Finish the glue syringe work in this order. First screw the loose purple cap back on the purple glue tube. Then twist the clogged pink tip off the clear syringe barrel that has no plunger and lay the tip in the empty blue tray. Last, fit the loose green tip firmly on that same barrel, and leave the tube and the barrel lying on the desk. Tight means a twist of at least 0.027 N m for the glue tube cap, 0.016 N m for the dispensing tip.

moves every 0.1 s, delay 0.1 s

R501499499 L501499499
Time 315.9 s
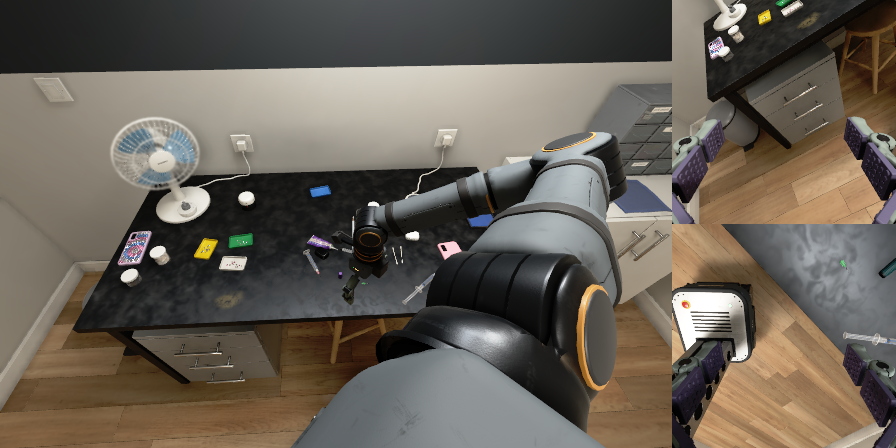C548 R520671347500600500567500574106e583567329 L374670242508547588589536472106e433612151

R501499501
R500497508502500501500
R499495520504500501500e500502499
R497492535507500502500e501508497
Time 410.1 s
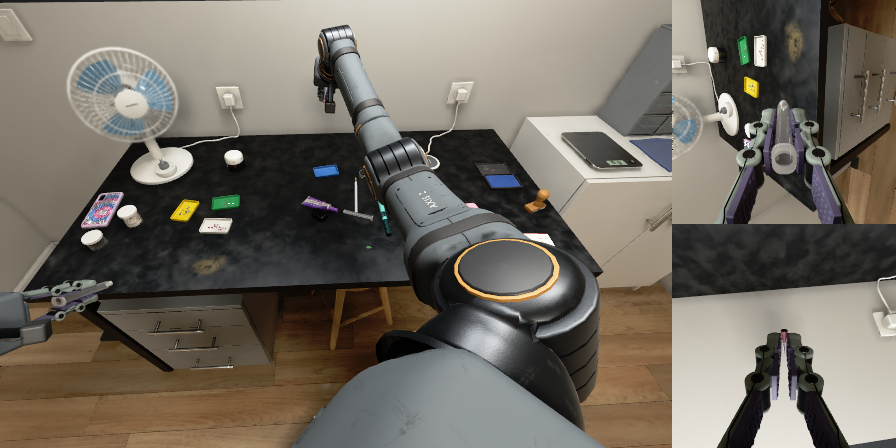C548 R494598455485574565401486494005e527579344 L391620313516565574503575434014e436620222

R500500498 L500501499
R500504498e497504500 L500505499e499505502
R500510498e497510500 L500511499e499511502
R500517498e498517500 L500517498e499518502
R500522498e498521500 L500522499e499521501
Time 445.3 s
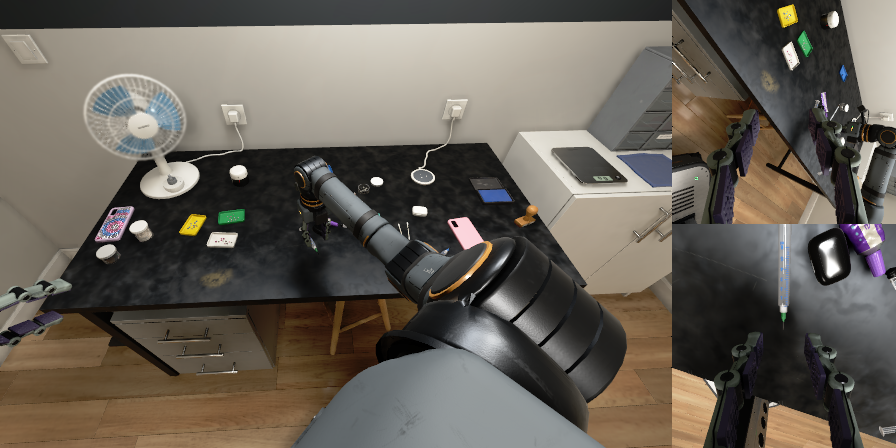C548 R488666384500600500588500547054e538614321 L389612304516565574539427556048e430620215

R500492499
hold
hold
hold
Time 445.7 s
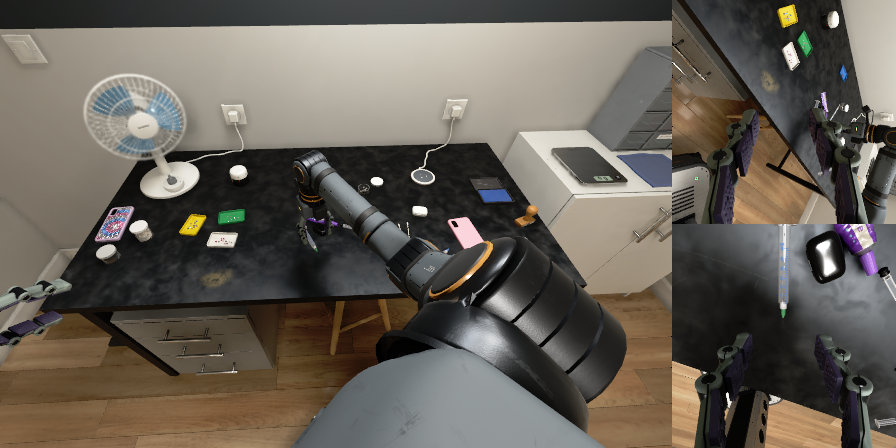C548 R488665384500600500588500547060e539614321 L389612304516565574539427556048e430620215

hold
hold
hold
hold
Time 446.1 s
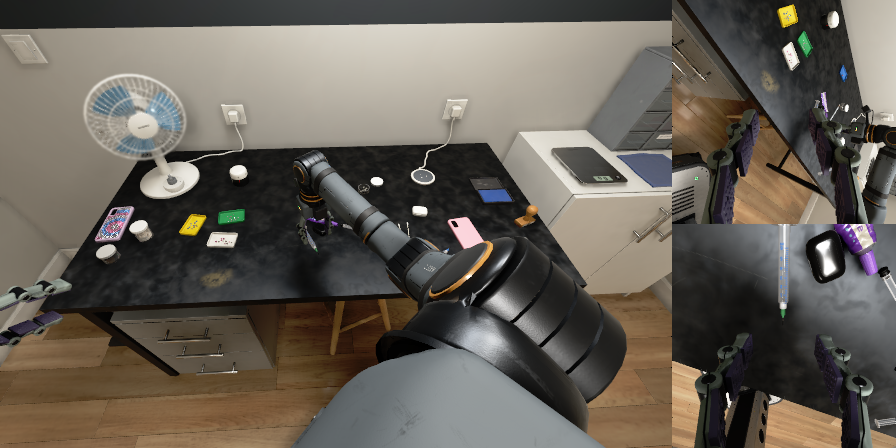C548 R488665384501600499588500547060e538614321 L389612304516565574539427556048e430620215

hold
hold
hold
hold
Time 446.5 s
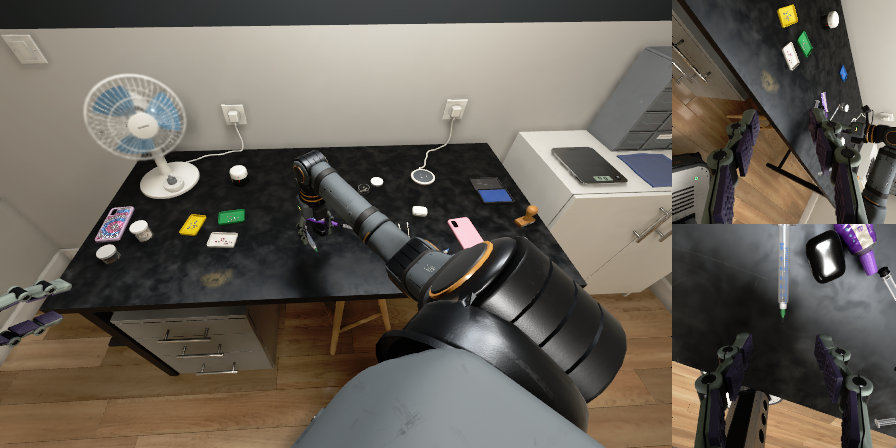C548 R488665384501600499588500547060e538614321 L389612304516565574539427556048e430620215

done
